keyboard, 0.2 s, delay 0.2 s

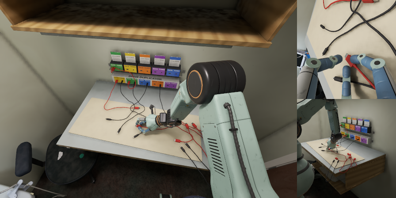R -56 700 375, -74 65 18, 63 76 -14, 19, tips 0 -18 145, 15 9 145, -15 8 145. Base. Head 8 50. Camera 1555, 0 77 64, 100 0 0

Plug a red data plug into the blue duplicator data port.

> f3 z7
